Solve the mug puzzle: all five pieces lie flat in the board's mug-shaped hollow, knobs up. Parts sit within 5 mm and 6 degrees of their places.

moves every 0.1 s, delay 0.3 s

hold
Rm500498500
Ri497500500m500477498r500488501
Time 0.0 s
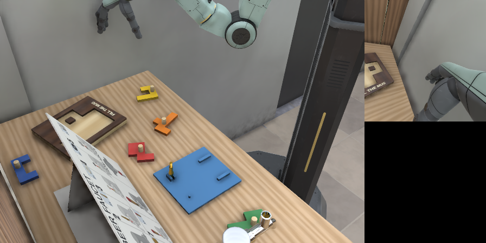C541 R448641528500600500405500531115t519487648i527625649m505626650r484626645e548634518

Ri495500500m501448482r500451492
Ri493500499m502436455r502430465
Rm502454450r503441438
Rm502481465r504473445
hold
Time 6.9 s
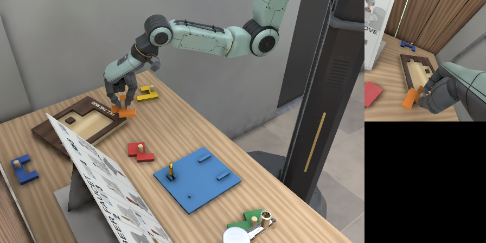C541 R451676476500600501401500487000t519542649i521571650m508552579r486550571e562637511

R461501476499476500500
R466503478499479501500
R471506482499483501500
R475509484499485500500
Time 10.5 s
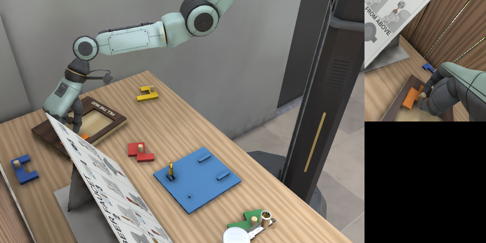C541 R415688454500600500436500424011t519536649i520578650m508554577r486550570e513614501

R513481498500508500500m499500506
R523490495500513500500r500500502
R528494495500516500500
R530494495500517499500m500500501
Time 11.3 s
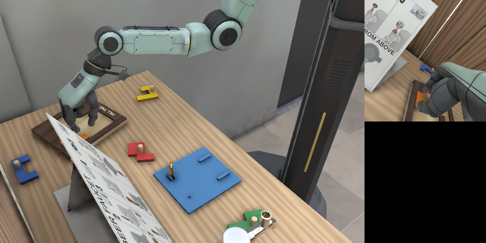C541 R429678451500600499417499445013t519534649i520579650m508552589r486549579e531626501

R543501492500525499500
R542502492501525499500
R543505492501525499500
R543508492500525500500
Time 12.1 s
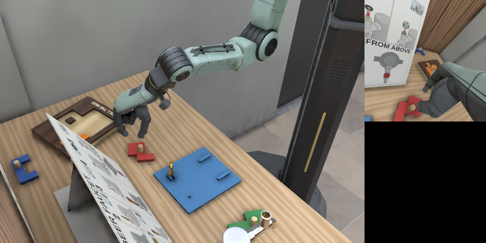C541 R466680444498600499401499517014t520533649i520579650m508552590r486549579e560636502

hold
hold
R500506500
R500512500
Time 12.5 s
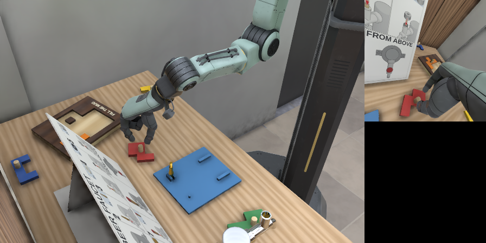C541 R469684444500600500403500522014t520533649i520579650m508552590r486549579e561636501

R500514500500501500500
R500513500t500503500i500497500
R500510500t500506500i501494500
R501506500t500506500i501494500
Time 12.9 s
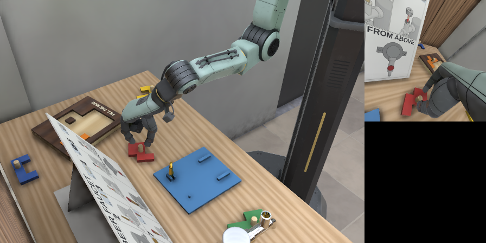C541 R469688444500600500403500522014t520533649i520579650m508552590r486549579e561636501

R500503500t500506500i501493500
R500501500t499505500i500494500
Rt499505500i500494500
Rt500503499i500496499
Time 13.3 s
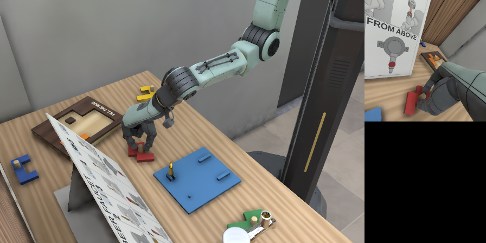C541 R469692443500600500403500523006t520538649i521574651m508552590r486549579e561636501

Rt501507497i501493497m500500498r500500498
Rt502510496i502491496m500500496r500500496
R500498500
R500490500i501491497m500500496r500500497
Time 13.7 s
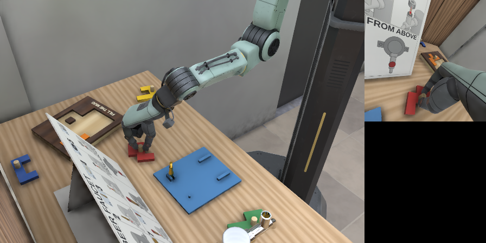C541 R469692443500600500403500523002t519540649i521570651m508552590r486549579e561636501

R498480501500499500500t501509498m500500496r500500497
R491469504500496500500m500500496r500500497
R480463508500491500500m500500496r500501497
R467470515500485499500m500500496r500501497
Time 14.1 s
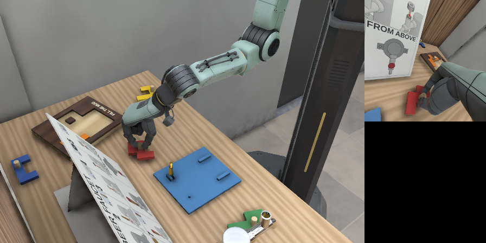C541 R469689443500600500403500523001t520541648i521570650m508553585r486549575e562636501

R456481520500480499500
R450491522500478500500m500500497r500501497
R449497522500478501500
R449500522500477501500m500501497r500501498
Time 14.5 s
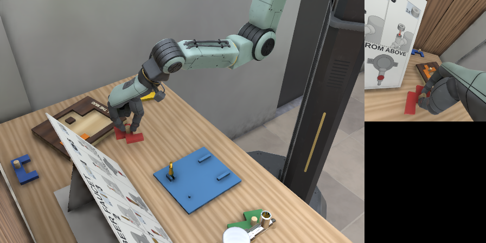C541 R458675448501600500400501505001t520541649i521570650m508553580r486550571e558635501

R450502522500477501500
R457510520499481501500
R466519516499485501500
R481521508500491501500
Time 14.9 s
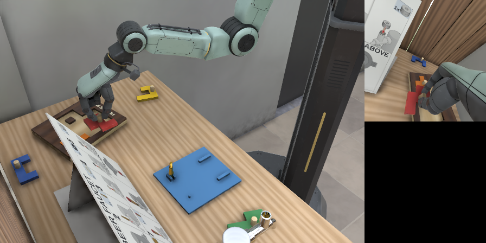C541 R436674458501600501405501470002t520541649i521570650m508553576r486551568e544632502

R495518502
R501512499
hold
hold
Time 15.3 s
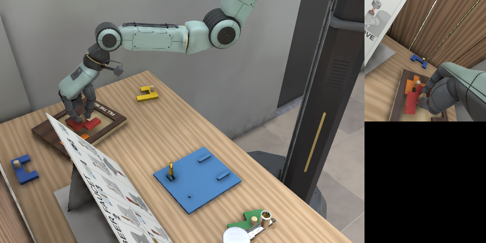C541 R423681464500600500412500452002t519541649i521570650m508554576r486551568e531626504

hold
R501502500
R501503500499499500500
R500504500
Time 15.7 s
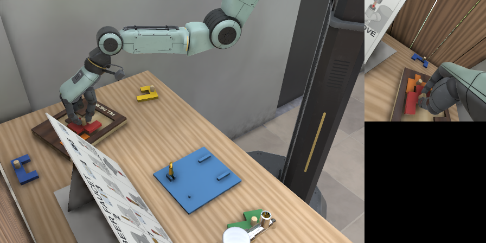C541 R423683464500600500412500452002t519541649i521570650m508554576r486551568e531626504

R500505500500499500500
R500505500
R500505500
R501504499
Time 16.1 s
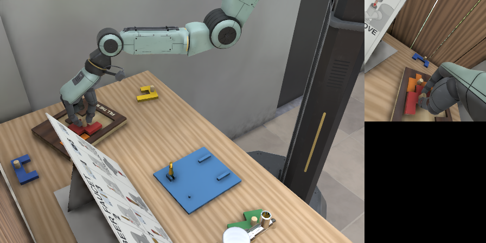C541 R423685464500600499413499451002t519541649i521570650m508554576r486551568e531627505

R501503498
hold
hold
R500500500
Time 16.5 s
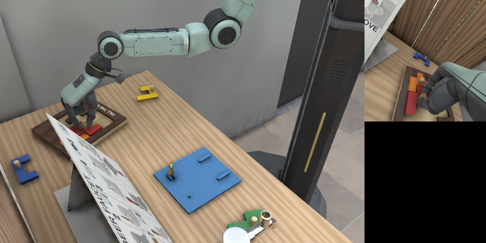C541 R424687464500600500413499451002t519541649i521570650m508554576r486551568e531626505

hold
Rt501507498i501493498
R500501500t500502499i500498499
Rt500499500i500501500
hold
R500500500t500499500i500501500
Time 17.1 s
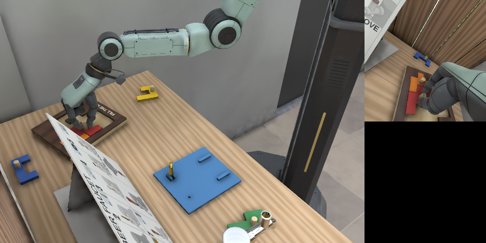C541 R424687463500600500413499451002t519541649i521571650m508554576r486551568e531626505

Rt500499500
Rt500497500i499503500
Rt500495500i499506500m500499503r500499503
Rm500500505r500499506
Rm500497507r500497508
R500498500m500499508r500499507
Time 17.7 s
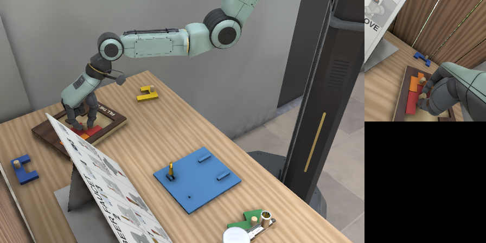C541 R424688463500600499413499451006t519539649i521573650m508554576r486551568e531626504

R500488500m500501505r500499505
R502475500m500501505r500500503
R508461495500501499500r500500502
R517453489t500498500i500501500m500500503
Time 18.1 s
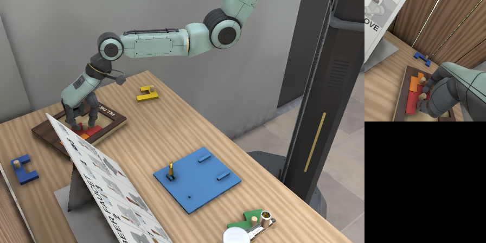C541 R424687463500600499413499451011t519534649i520579650m508551583r486548576e531626504

R531459480500501500500m500500502
R542472471500502500500
R549484466501503499500
R551493465
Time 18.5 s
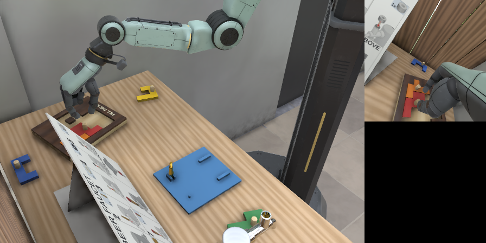C541 R427671461500600499412499452013t519534649i520579650m508552588r486548579e533628504

R552499465500502499500
R552501465500503499500
R552500464500503499500
R552500464500502499500
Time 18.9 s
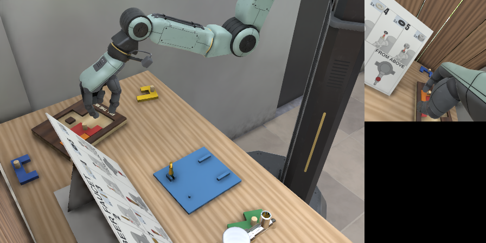C541 R447663447499600500411499455014t519532649i520580650m508552589r486549580e546632501

R551500465500502499500
R551501465500502499500
R551500465499502499500
R552500465499502499500
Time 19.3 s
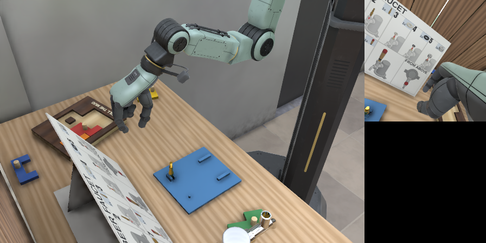C541 R470663431499600500409499459015t519532649i520580650m508552589r486549580e558635500

R551500465500502499500
R551500465500502499500
R550500465500502499500
R550501465500503499500
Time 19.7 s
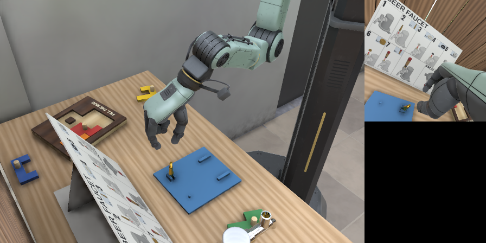C541 R493663415499600499407499463015t519532649i520580650m508552589r486549580e565636498

R551501465500503499500
R551503466500502499500
R549510466500502499500
R546520468500502499500
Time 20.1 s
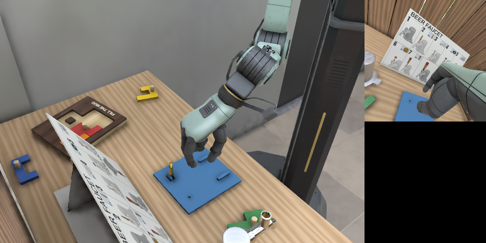C541 R516663399499600500406499467015t519532649i520580650m508552589r486549580e569635491

R537532475
R526541483499501499500
R513537491
R504526497
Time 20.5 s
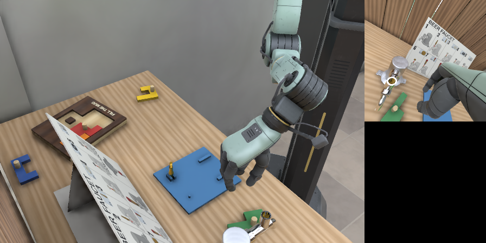C541 R538668384500600500405500470015t519532649i520580650m508552589r486549580e574631480

R500513500
hold
hold
hold
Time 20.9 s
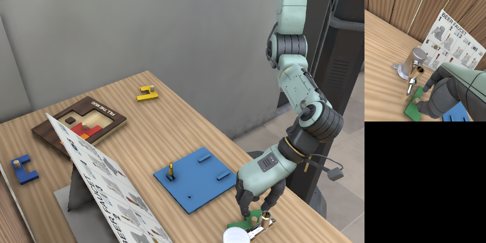C541 R546683379500600500404500471015t519532649i520580650m508552589r486549580e576630478

hold
R499506500
R499513500
R500515501
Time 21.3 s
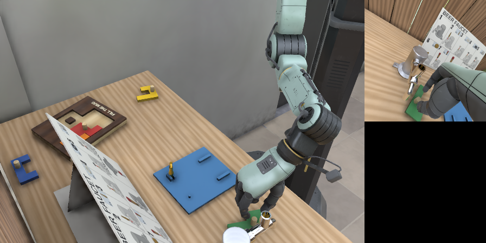C541 R545684379500600499404500471015t519532649i520580650m508552589r486549580e576631478

R500513500500500501500t500502500i500497500
R500510501t500506500i500494500
R500506500
R500503500t501505500i501494500
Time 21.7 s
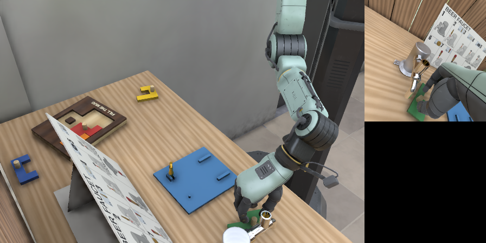C541 R545689379500600500404500471014t519532649i520580650m508552589r486549580e576631478

Rt501504500i501494500
Rt500504500i501494500
Rt500504500i501494500
Rt500503499i500496499
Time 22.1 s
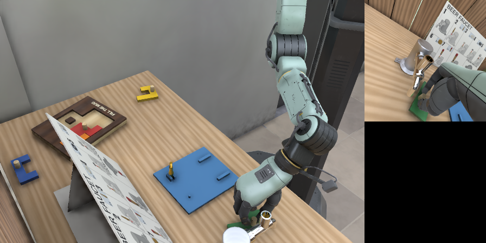C541 R545692379500600500404499471005t519539649i521573650m508552589r486549580e576631478

Rt501507498i501493497m500500497r500500497
R500499500t501509497i501492496m500500496r500500496
R500488500t501511497i502490497
R499475501m500500496r500500497
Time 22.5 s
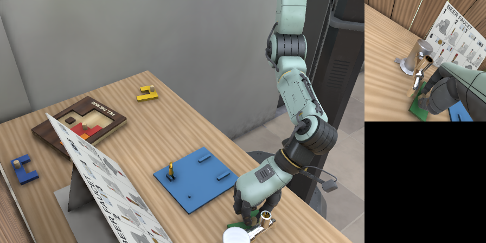C541 R545692379500600500404499471002t519540649i521569651m508552589r486549579e576631478

R496460504m500500496r500500497
R490449508500502500500t501509498m500500496r500500497
R479448516501505500500m500500496r500501497
R469455524501507500500m500500496r500501497
